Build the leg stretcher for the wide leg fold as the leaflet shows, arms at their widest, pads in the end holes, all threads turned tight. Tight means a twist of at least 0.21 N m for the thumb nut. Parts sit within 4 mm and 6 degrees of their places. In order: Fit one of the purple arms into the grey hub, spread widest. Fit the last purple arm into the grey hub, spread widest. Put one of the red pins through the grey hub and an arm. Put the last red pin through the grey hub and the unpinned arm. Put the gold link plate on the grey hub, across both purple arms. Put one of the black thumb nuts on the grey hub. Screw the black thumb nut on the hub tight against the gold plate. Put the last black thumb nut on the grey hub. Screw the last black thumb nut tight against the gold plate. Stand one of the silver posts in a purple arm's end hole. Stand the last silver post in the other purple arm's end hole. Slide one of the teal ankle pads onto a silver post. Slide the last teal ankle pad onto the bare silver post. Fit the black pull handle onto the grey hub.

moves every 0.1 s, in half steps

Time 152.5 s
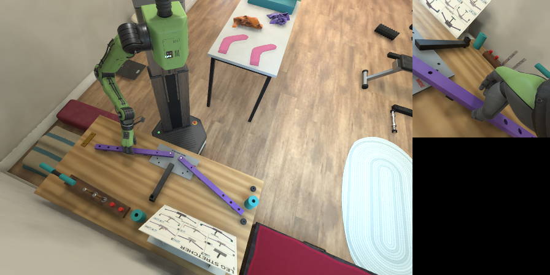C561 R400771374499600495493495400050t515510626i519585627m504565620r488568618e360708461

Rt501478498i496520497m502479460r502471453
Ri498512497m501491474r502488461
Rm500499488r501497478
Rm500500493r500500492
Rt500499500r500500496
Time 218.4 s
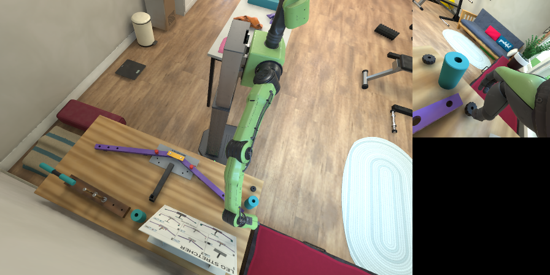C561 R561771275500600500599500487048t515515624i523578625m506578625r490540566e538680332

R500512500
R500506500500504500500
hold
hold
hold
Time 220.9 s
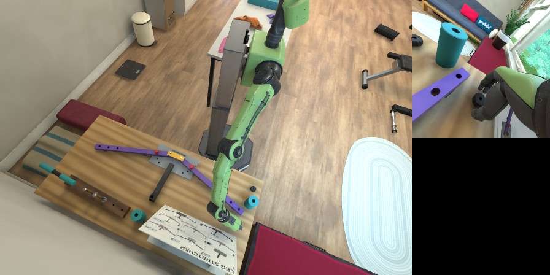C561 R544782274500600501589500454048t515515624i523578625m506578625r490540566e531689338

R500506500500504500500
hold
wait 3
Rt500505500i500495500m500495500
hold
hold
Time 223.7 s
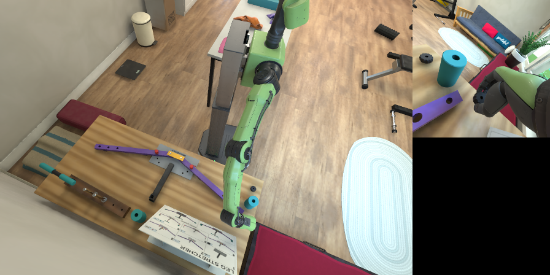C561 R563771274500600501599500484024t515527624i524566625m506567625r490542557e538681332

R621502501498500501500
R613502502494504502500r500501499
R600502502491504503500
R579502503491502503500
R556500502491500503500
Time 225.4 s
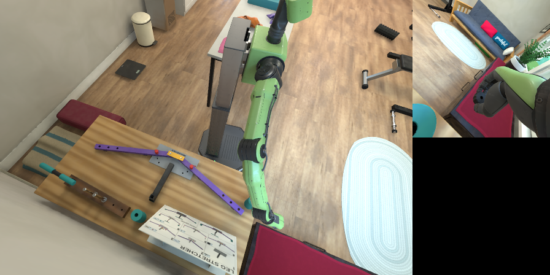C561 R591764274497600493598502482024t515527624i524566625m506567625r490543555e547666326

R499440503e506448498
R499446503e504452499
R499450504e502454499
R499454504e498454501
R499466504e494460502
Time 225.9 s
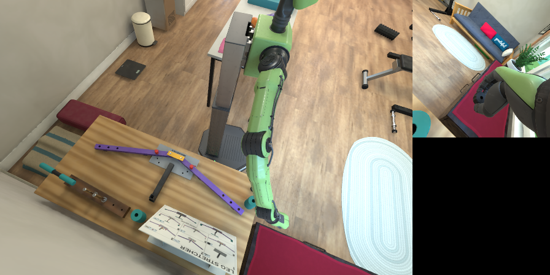C561 R591752274497600494598502482024t515527624i524566625m506567625r490543555e548653326

R499482504
hold
hold
hold
hold
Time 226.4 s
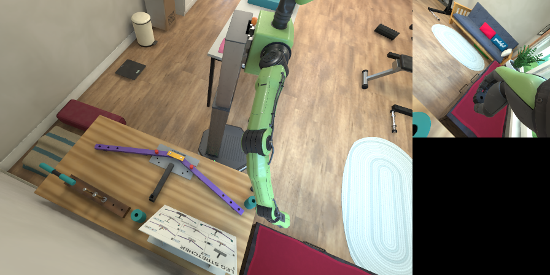C561 R591749274497600493598502482024t515527624i524566625m506567625r490543555e547650327

hold
B500500493
B500500479
R496500501 B500500462
R494500500 B500500448
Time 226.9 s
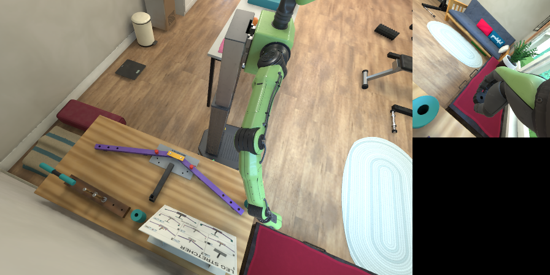C561 R578749273496600493597502474024t515527624i524566625m506567625r490543555e541650328

B500500437
B500500430
R498498501 B500500426
B500500427
B500500432
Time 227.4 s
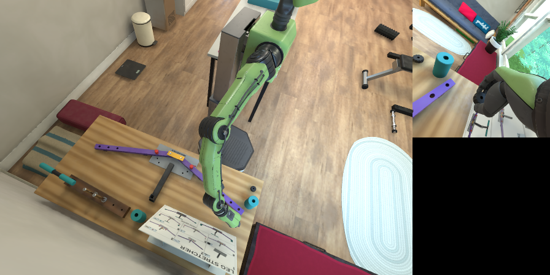C561 R536749274495600494588502453024t515527624i524566625m506567625r490543555e510650338

B500500441
Rt505533487 B500500453
R504500499 B500500468
R506500498 B500500484
B497500490
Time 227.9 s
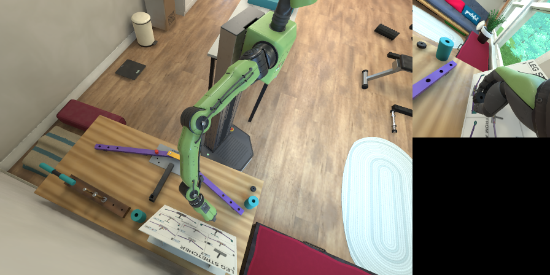C561 R509749281494600495580501440024t516527624i524566625m506566625r490543555e493650347

R506498498 B491500483
R501498502 B483500466
R493498504 B475501450
B469502437
R491500505 B466502430
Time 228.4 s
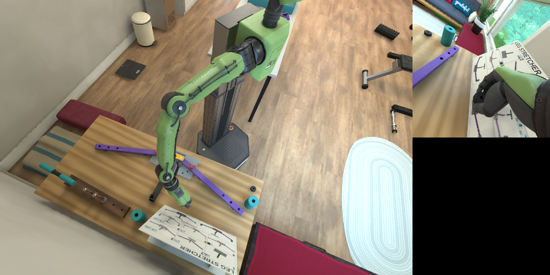C561 R474749299493600496570502428024t516527624i524566625m506566625r490543555e473650364

B464502428
B465502429
B467502434
R502498499 B472502444
B479501458
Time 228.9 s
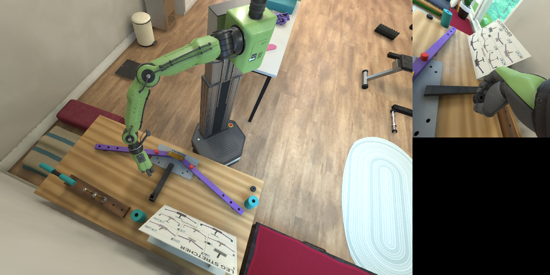C561 R429749337493600497551501414024t516527624i524566625m506566625r490543555e442650401

R505500496 B487501474
R508500493 B495500490
R508500493
R504500494
hold
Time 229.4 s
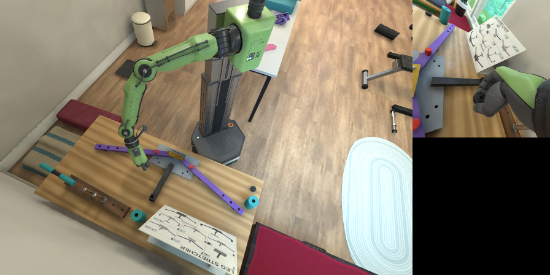C561 R425749341493600498548502413024t516527624i524566625m506566625r490543555e438650409

hold
hold
hold
hold
R520510502503510495500
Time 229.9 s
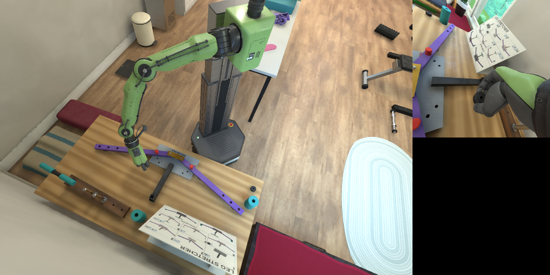C561 R425749342493600498548502412024t516527624i524566625m506566625r490543555e438650409

R540524505503520490500
R565536512505528490500
R583542514506534492500
R589540520504536494500
R587532526504534499500
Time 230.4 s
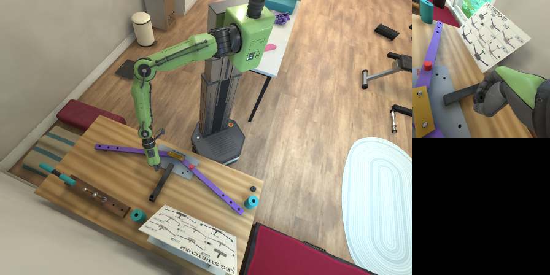C561 R442758345500600503525503403024t516527624i524566625m506566625r490543555e437652411

R580524530501532502500
R575516534499534503500
R570508538496536501500
R567502543496536499500t503533487i497482494
R562502545496536499500
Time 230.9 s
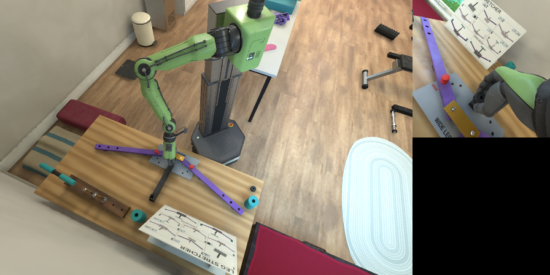C561 R463762356500600501491501400024t516527624i524566625m506566625r490543555e436656417

R555504543496532499500
R541510535496526499500
R527518525497518499500
R515524512500510500500
R505522503
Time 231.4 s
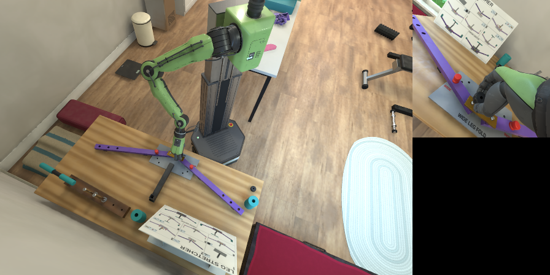C561 R471766362501600499473499404024t515527624i523566625m506566625r490543555e438672432

R500514500
R500506500
R500502500
hold
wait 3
R501504497
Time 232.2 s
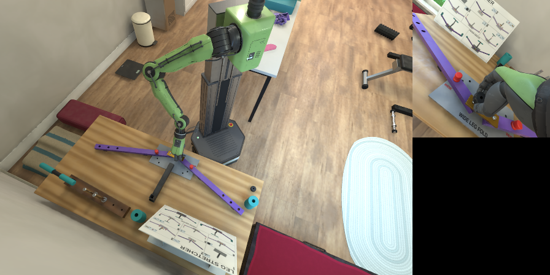C561 R471767362501600499473499404024t515527624i523566625m506566625r490543555e439675434

R501510497499502498500
R502512499
R502512499
R500514500500504500500
R499512498501508502500
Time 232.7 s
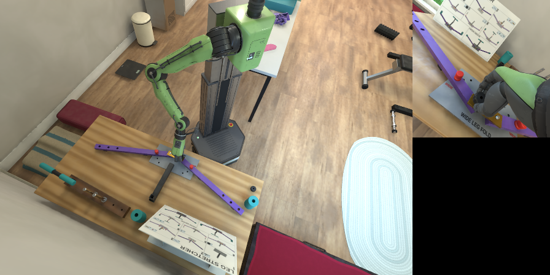C561 R471770362501600499472499404024t515527624i523566625m506566625r490543555e442680436

R500508500501514502500
R500504500500522500500
R500504500500526500500
R500504500503526501500
R500504500503528501500
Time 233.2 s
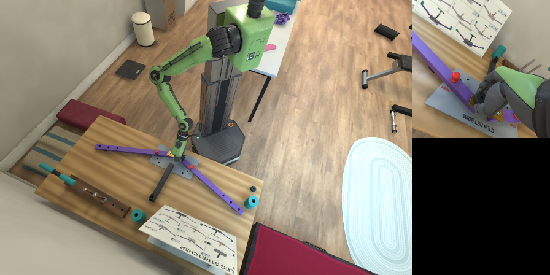C561 R472771362500600499455499411024t514527624i523566625m506567625r490543555e445686438

R498504501502528499500
R498504501502528499500
R498504501503528501500
R498504501503528501500
R498504501502528499500
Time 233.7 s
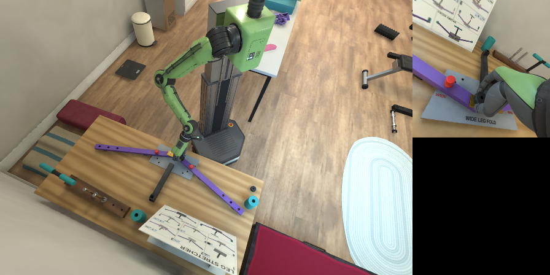C561 R472771362500600500437500423024t514527624i523566625m506567625r490543555e450692438

R498504501500528500500
R498504501500528500500
R498504501500528500500
R499504503500526500500
R498504501500526500500
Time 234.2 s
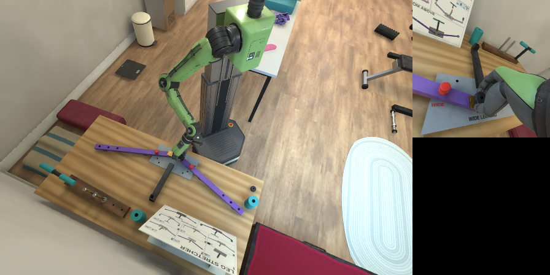C561 R472771362500600500419500442024t514527624i523566625m506567625r490543555e455697437

R498504501502528499500
R501504502503528501500
R499504503500528500500
R499504503500526500500
R499502503500522500500
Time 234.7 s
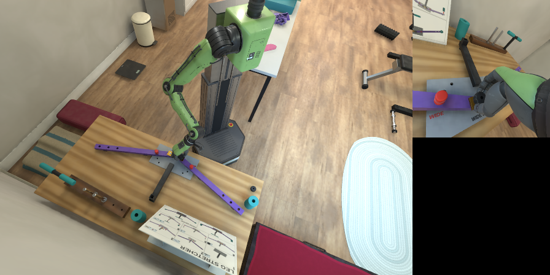C561 R472771362500600499408500461024t514527624i523566625m506567625r490543555e460702434

R499498503501516502500
R501494502
R500494500
hold
R501494502
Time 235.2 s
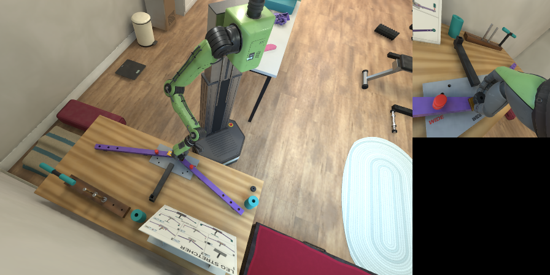C561 R472770362499600500405499469024t515527624i523566625m506566625r490543555e461703433

hold
hold
Rt503517495i499491497m500491497
Rt500501500i500501500m500499500
Rt500499500i500502500m500501500
Rt500498500i500503500m500503500
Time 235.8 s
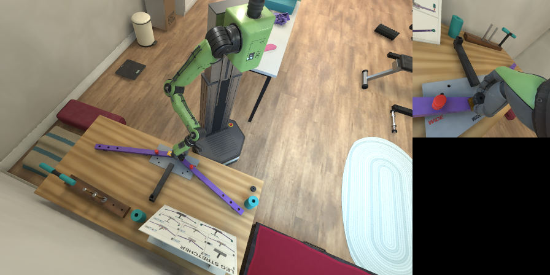C561 R471770362499600500405499469028t515525625i524568625m506568626r490543555e461703433

Rt500497499i500503500m500504499
Rt500495499i500505500m500505499r500499503
R500500500t500496500i500503500m500503500r500499505
Rt500498500i500501500r500499506
R500500500500494500500r500499506
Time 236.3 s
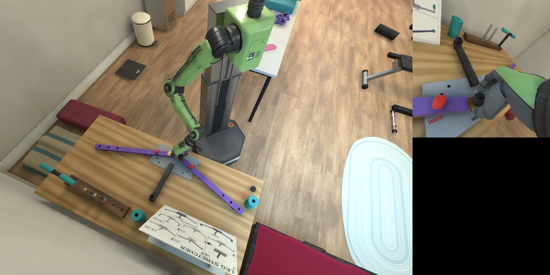C561 R471770362499600500405499469038t514520624i524573625m506573625r490542560e461703433

R500500500500480500500t500501500r500499505
R500502500500470500500r500499504
R498502501500466500500
R500502500500466500500
R500502500500468500500
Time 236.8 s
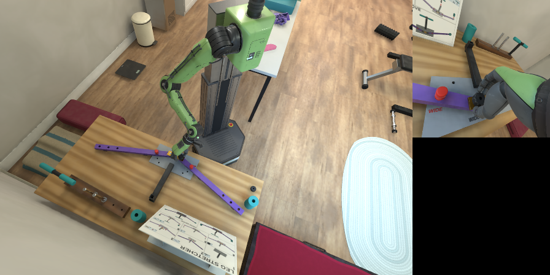C561 R471770362499600500415499447036t515521624i524572625m506573625r490540566e456698436

R502500499500468500500
R502500499500468500500
R500500500500468500500
R501500502500468500500
R501500502500470500500
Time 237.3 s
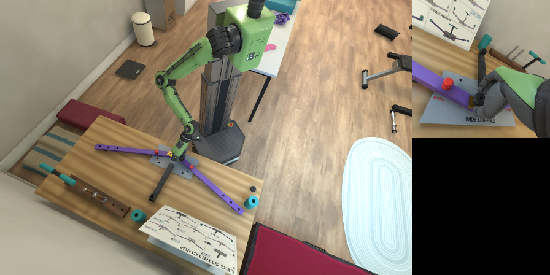C561 R471770362499600500434499425036t515521624i524572625m506573625r490540566e450692438

R500500500499470498500
R493500504499476498500
R479500513
R470500510500498500500
R466500499498500501500
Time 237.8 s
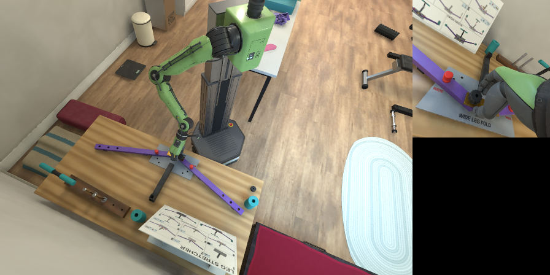C561 R469770363500600499447499415036t515521624i524572625m506573625r490540566e444684437

R497500478496500501500
R546500455499500503500
R573500465502502499500
R568496500505500496500t508505501
R517500538t506506500
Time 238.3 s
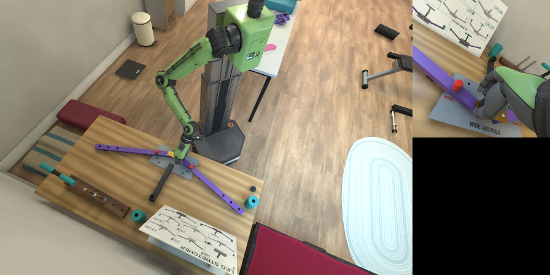C561 R476770359500600500447499415038t514520624i524572625m506573625r490540566e451693438

R455500560t502502500
R426500542
R435502501496502501500t499499500m499492498
R485502461494502502500m500497499
R547500440m500499500
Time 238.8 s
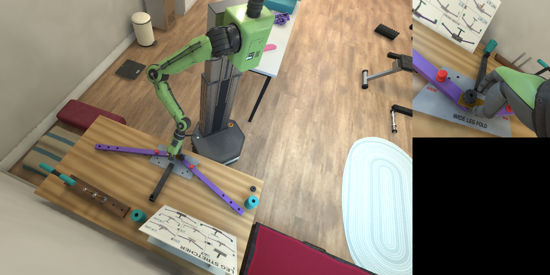C561 R466770362499600498447498415036t515521624i524572625m506572625r490540566e444684437

R574500462503500501500
R566496501505500496500t507505500
R513500540t505505500
R453502560t501502500
R426502542
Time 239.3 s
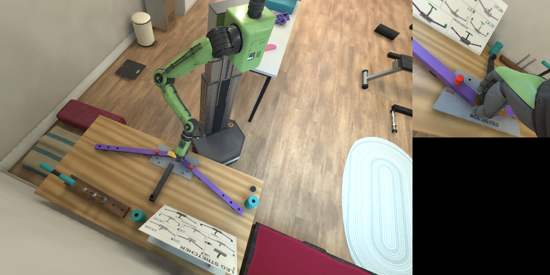C561 R474770363501600500447500415040t516522624i524574626m507579626r490540566e447688439

R437502500497500503500t499500500
R485502461495500504500
R545500440
R574500462502500499500
R566496501505500496500t508504500
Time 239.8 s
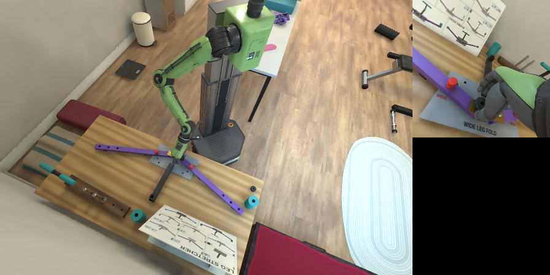C561 R474770358499600499447498415040t511517624i524572625m506572625r490540566e450692437

R513500540t505505500
R455500560
R427500541t500501500
R435502501496502501500t499500500
R483502462494502502500
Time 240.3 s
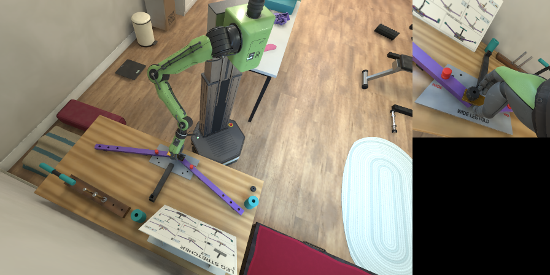C561 R466770365500600499447499415036t515522624i524573625m506572625r490540566e443682438

R545500440497500503500
R574500462503500501500
R568496500505500496500t508504500
R513500540t506505500
R453500560t501501500
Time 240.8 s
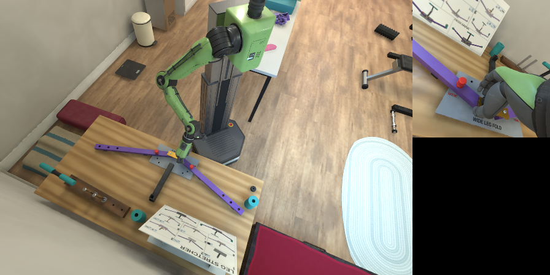C561 R477770361500600501447501415037t515521624i524572625m507574626r490540566e450693439

R426500542
R435502501496500501500
R485502461494500502500
R545500440497500503500
R574500462503500501500
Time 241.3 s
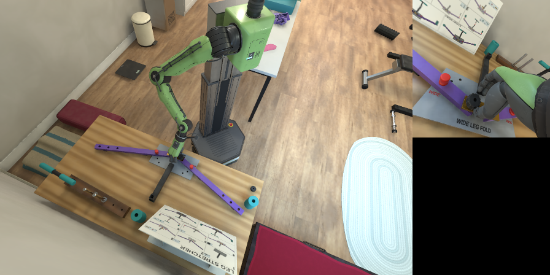C561 R469771360499600498447498415040t508517624i524572625m506572625r490540566e447688437

R566496501505500496500t507505500
R513500540t505505500
R453500560t501502500
R426500542
R435502501497502503500t499500500
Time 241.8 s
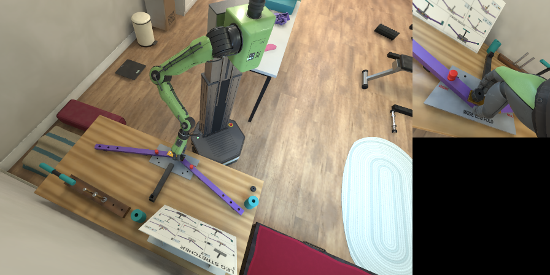C561 R469770365500600500447501415039t515522624i525577626m506574626r490540566e444684439

R485502461495500504500
R545500440497500503500
R574500462502500499500
R568496500504500494500t508504500
R515500539t506505500
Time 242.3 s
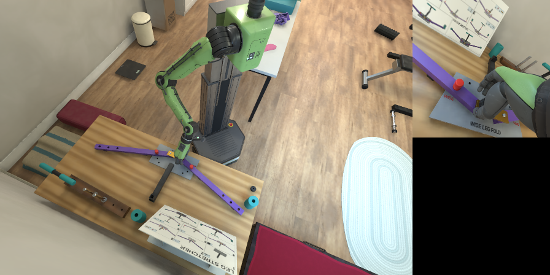C561 R477771359500600500447500415037t514520624i524572625m506572625r490540566e451694438

R453500560t501501500
R425500540
R435504501497502503500
R485502463495502504500
R545500440497500503500
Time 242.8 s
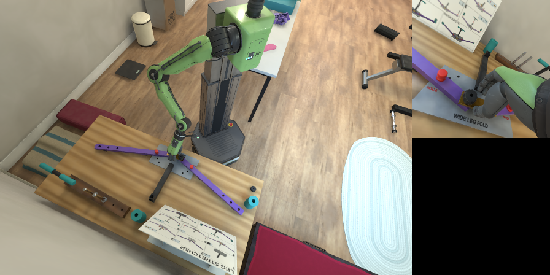C561 R466771362500600498447498415036t515521624i524572625m506572625r490540566e444684437

R573498460502500499500
R566496501505500496500t507505500
R513500540t505506500
R453500560t501502500
R436502543
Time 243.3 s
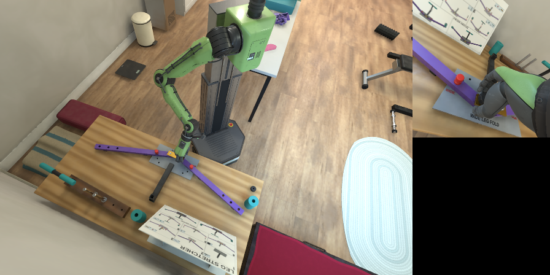C561 R474770363500600500447501415040t516522624i524574626m507579627r490540566e447688439

R465504508498500501500t499499500
R499502479i499493499
R519498475i499496500
R516498486i500499500
R507500496i500501500
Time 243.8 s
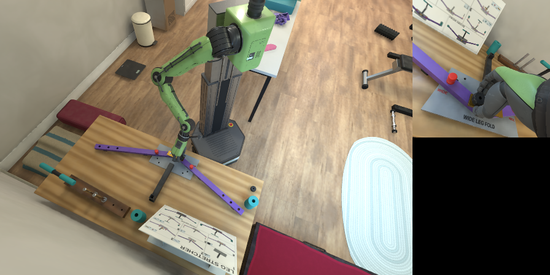C561 R471771362500600499447499415035t515521624i523571625m506572625r490540566e447688438

hold
hold
hold
R488500508
R472500516
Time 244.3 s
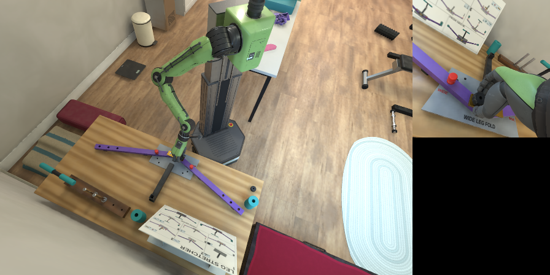C561 R471771362500600499447500415036t515521624i524572625m506572625r490540566e446687438

R465500508498500501500
R475500487
R520500466499500503500
R565500455
R575498483503500497500
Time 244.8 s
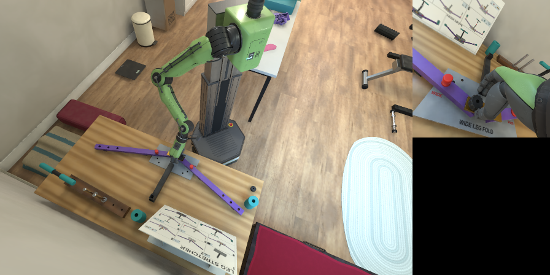C561 R468771360498600499447498415039t509518624i524572625m506572625r490540566e449690437

R549498519505500496500t509507500
R484500552t503503500
R436500555t501501500
R426502525498502501500t499500500
R454502482494502502500
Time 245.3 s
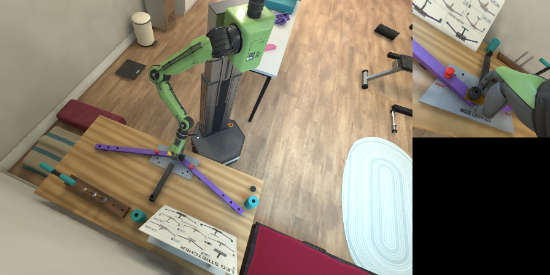C561 R469771366500600501447501415039t516521624i525577626m506574626r490540566e443683438

R516500448
R566500444499500503500
R574500481504500499500
R547498520505500496500t509507500
R482500553t503503500
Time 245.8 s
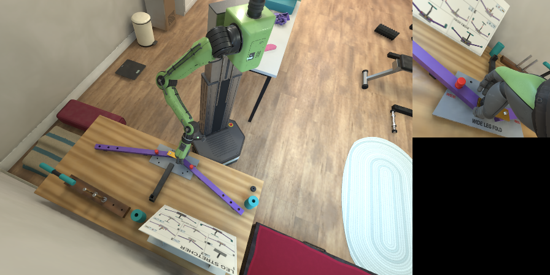C561 R477771360500600501447501415037t515521624i524572625m506572625r490540566e451694439

R434498554
R425502523499500503500t499500500
R450504483497502505500m499494499
R515502451495502504500m500499500
R564500447
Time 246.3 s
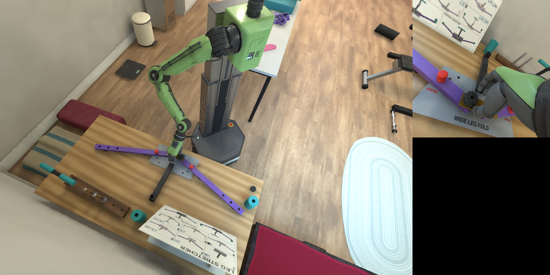C561 R467772361499600499447498415036t512521624i524573625m506571625r490540566e446687437

R574498481503500497500m500501500
R551494519504498494500t511505501
R486500551
R440500554t501501500
R444504527501502502500
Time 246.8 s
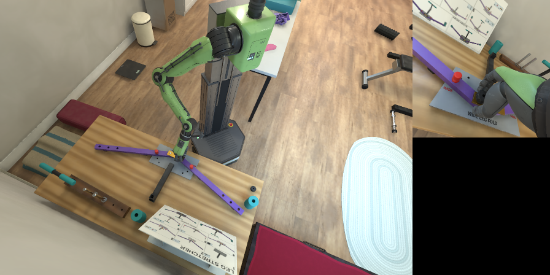C561 R474771363501600500448501415040t516521625i524573625m508579627r490540566e446687439

R477502493499504503500m499493499
R511500475i498494500m500498500
R519500481499498503500i500498500
R513500489501492502500m500501500
R503498497500486500500i500501500
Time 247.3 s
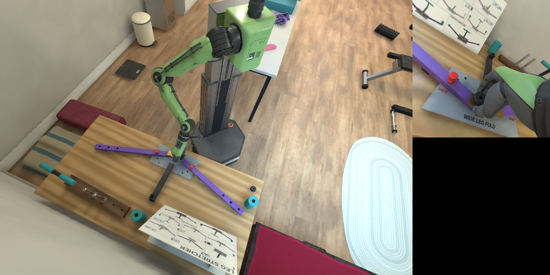C561 R471771362499600500449500414035t515522624i524571625m506572625r490540566e447688438

R498498501500482500500i500501500
R498500501500478500500
R500500500500478500500
R502500499500480500500
R501500502500482500500
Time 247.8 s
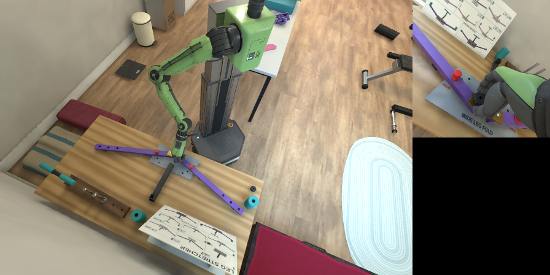C561 R471771362499600499465499406036t515522624i524572625m506572625r490540566e444684438

R500500500500484500500
R500500500500490500500
R500500500
hold
hold
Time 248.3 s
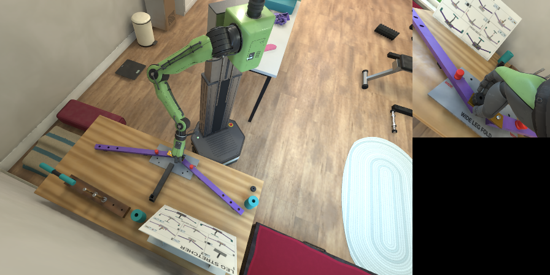C561 R471771362499600499472499404036t515522624i524572625m506572625r490540566e443682437

Rt500505500i500495500m500495500
hold
Rt500505500i500495500m500495500
Rt500499500i500495500m500495500
Rt500501500i500499500m500499500
Rt501514496i499494498m500494497r500500499
Rt502528491i498488496m500489495r500500497
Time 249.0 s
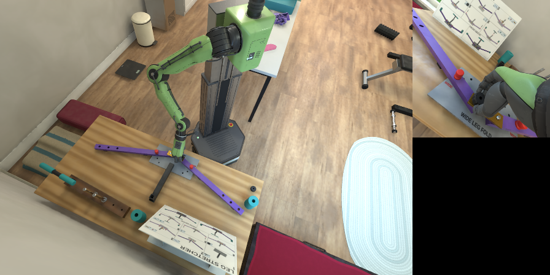C561 R471771362499600499472499404029t515524625i524567626m506567626r490540566e443682437

Rt504536486i498483495m499484493
R500498500500506500500i498483495r500500497
R502498499500518500500i498483494r500500497
R502498499500534500500t503534486i497483494
R502498499500546500500r500500497
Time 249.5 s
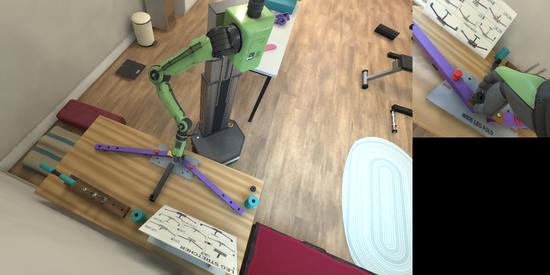C561 R471771362500600499464499407024t514527624i525566625m505565625r490540561e445685438

R500500500500554500500
R500500500500558500500t508534486r500501497
R498498501500558500500
R498498501500558500500t512534486i497485495m500484493r500501498
R499498503501556502500
